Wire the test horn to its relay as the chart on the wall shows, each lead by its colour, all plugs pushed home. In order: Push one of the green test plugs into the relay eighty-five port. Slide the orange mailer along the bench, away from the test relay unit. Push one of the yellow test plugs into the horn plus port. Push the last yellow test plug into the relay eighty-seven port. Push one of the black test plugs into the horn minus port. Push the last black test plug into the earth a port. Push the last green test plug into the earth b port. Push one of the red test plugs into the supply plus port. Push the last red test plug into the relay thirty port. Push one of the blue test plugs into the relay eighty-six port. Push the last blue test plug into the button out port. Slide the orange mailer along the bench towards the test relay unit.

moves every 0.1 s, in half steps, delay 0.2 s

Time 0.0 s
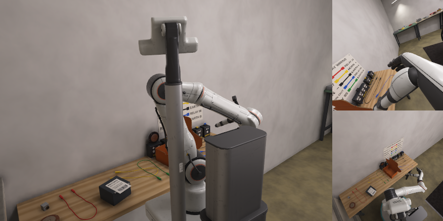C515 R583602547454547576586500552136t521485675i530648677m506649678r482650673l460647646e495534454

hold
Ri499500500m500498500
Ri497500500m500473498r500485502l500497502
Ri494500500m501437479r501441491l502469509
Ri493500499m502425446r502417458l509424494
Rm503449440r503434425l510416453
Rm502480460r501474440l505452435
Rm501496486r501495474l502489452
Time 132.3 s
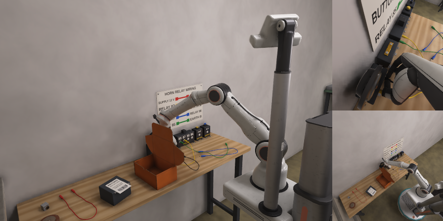C515 R481674612447585498572546553003t524549654i526583657m509564590r486561580l468559572e565559533

R504496501i500499500m500499508r500500506
R506490499m500499505r500500503l500500502
R511482498m500500503r500500503
R515478496m500500502r500500503l500500502
R521474495r500500503l501500502
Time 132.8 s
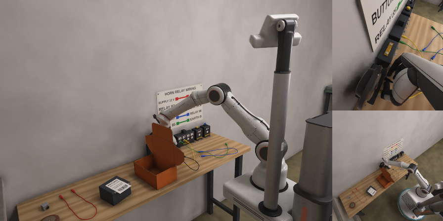C515 R481673612447585498572546553009t524545654i525589657m509561603r486557590l469557580e565559532

R536466492503498496500l501500502
R557462487508498491500
R586478479519498481500l500499501
R607500475527496472500
R612514471527490468500l501499501
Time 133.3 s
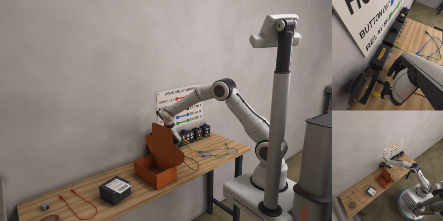C515 R490666611450586500572542555009t525545654i525589656m509561605r486557594l469557583e571552528

R608518471523488467500
R592526468521486469500
R568532468516488474500
R532536475511494483500
R505534485
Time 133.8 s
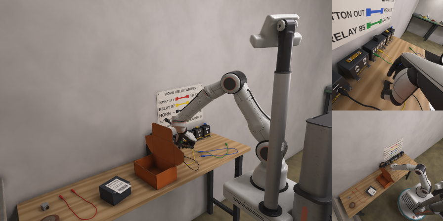C515 R519669604473595517573508568009t525545654i525589656m509561605r486557594l470555584e579542518

R495522491501500496500
hold
hold
hold
R501506506
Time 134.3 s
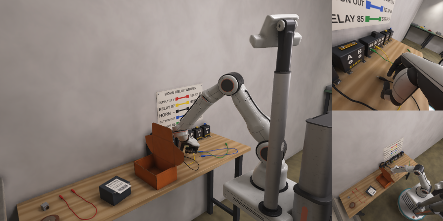C515 R522676600480596521571499570009t525545654i525589656m509561605r486557594l470555584e576544518

R500512510500500502500
R498512512
R498510512
R500512512
R500514510
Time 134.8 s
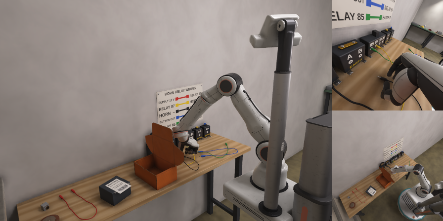C515 R522679602479596521571500570009t525545654i525589656m509561605r486557594l470555584e574546520

R501512506
R502512500
R502512498
R502508498
R502504500
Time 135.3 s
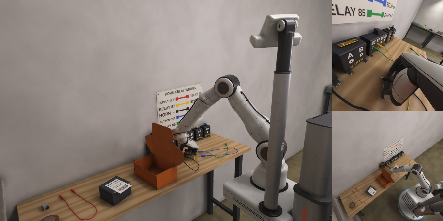C515 R522683604479596521571500570009t525545654i525589656m509561605r486557594l470555584e572548522

hold
Rt500500501
R502500498t500502501i500498501
Rt500504501i501496501
Ri501495500
Rt499503500i500495500
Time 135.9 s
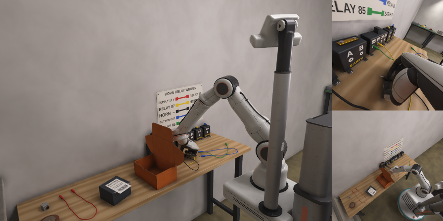C515 R521684604479596521571500570007t525546655i525588657m509561605r486557594l470555584e571549523

Rt499503500i500495500
Ri500495500
Rt500503500i501495500
Rt500498500i500499500
Rt501509495i502490494m500500498r500501498l500500499
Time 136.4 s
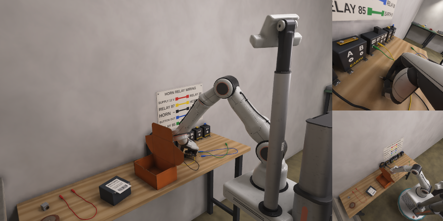C515 R521684604479596521571500570000t524551654i526580657m509561605r486557594l470555584e571549523

Rt503521489i504480487m500500496r500500496l500500496
Rt504529484i506474482m500500495r500500496l501501496
Rt503524487i504479486m500500495r500500496l501501496
Rt503521490i504480489m500500495r500500496l501501496
Rt502517492i503484492m500500496r500500496
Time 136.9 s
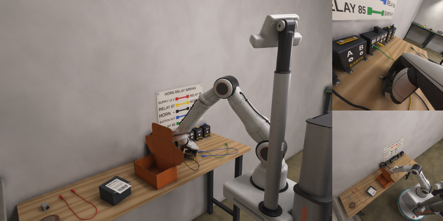C515 R521684604479596521571500570000t525553653i526578655m509561600r486557590l470556580e571549523

Rt501514493i502487493m500500496r500501496l500501497
Rt503519490i504482489m500500496r499501496l500501497
R502494500t503522488i504480487m500500496r499501496l500501497
R504484499t503524486i505477485m500501496r499501497l500501497
R512464498499500504500r500502497
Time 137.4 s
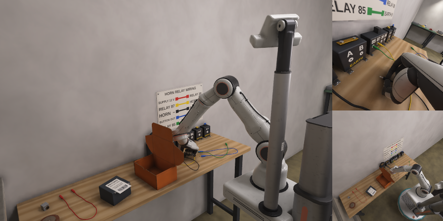C515 R521684604479596521571500570000t525553654i526578656m509562593r486558583l470558575e571549523

R516450501500502510500t503520489i504481488m500501497r500501497l500501497
R493450517501508518500t502516492i503485491m500501497r500501497
R466460533498514524500t502512494i503488494m500502498r499502498l500501499
R451474539491514519500
R453486531483508507500t502516492i501485491m500501501r499502500l500500501
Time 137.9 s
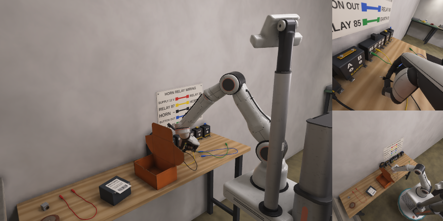C515 R520674607471593522573507568000t525553654i528578656m509563588r486559578l469559571e577544520

R455492513485504495500t502519490i501482489m500500501r500501501
R460496498489504490500t503522488i499480487
R466504499495502491500t505525485i498479486
R476510510t507527483i504475482
R488508510500500500500t506529482i506474481m500500501
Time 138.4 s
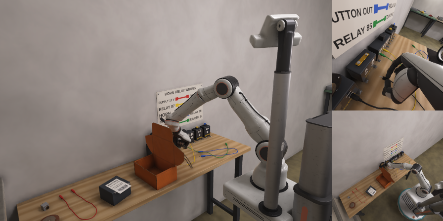C515 R508672611471595513578515560000t523553654i527578657m509564588r486561579l468560572e572549525

R499502504
Rt505525485i505477484m500500499r500501499
Rt505521488i504480487m500501497r500502498l500501498
Rt504517491i503484490m500501497r499501497
Rt504513493i502488493r499501498
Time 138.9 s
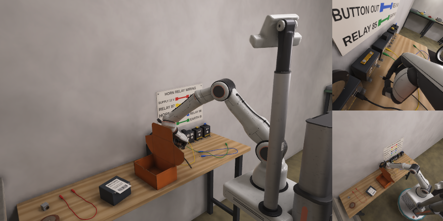C515 R505673613473595513578514560000t524553654i527578657m509565588r486561579l468560572e568553527

Rm500499501r500500501l501500501
hold
hold
Rm500500502l501499501
hold
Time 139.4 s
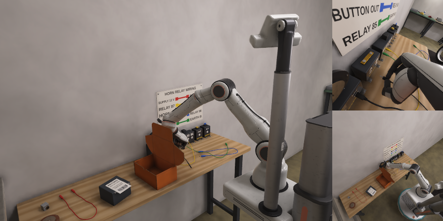C515 R505673613472595513578514560000t524553654i526578657m509564587r486562578l468561571e569553527

hold
R494500511498500498500
R486500522495498495500
R484500526494496497500
R486498522496498497500t504517491i503486491r500499501
R491498517t504520489i503483489
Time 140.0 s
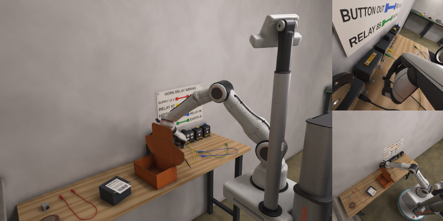C515 R503674616475596511578514561000t524553654i526578657m509564589r486562578l468560571e567555529

R492498513t504516492i502486492m500500499r499500500
R494498509t503513493i500488493
R497498508
R497498508m500500501
R497498508
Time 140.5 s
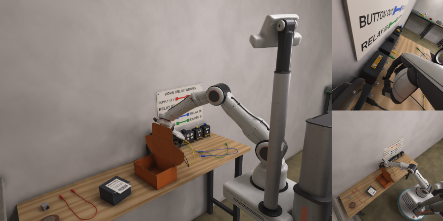C515 R500674620476597509578514561000t524553654i528578657m509564588r485561579l468560572e564559532

R497498506
R497496506
Rt504515492i502487492
Rt504518490i502484490
Rt505521488i503481488
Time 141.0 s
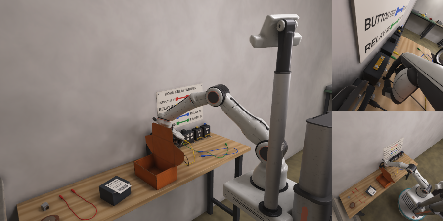C515 R499674621476597509578514561000t524553654i527578657m509564589r485561579l468560572e563561533

Rt504523486i501477484
R500494500t505526484i501475481
Ri504476483
Rt506522487i504480487m500500498r500501498l500501499
Rt505518490i503483490m500501497r500501497l500501498
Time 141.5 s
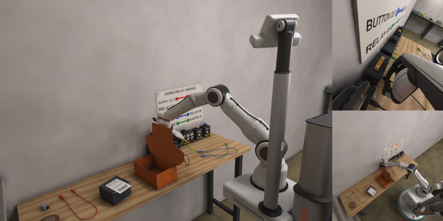C515 R499674622476597509578514561000t524554654i527578657m509564589r485561579l468560572e563561533

Rt504514493i502487493r500501498
Rt505516491i503486491m499500500r500500501l501500500
Rm500499501r500500501
R500498502t504515492i502487493l501499501
R499498504t504518490i503484491m500500501r500500501l501499501
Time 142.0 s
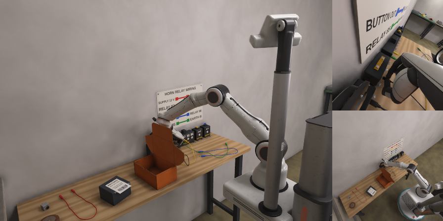C515 R499674622475596510578514561000t525553654i526578656m509565587r485562578l468561570e563561533

R497498506t504521488i504482489m500500502
R495496507t505523486i504479486l501500501
R493494507t505526484i503476483
R495496507t507529482i506474482
R494496509
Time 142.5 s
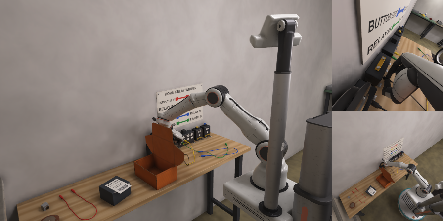C515 R498674622476597509578514561000t525553654i526578656m509564589r486562579l468560572e563562534

R492496511
R494496511
R494496509
hold
Rt504528482i506473480
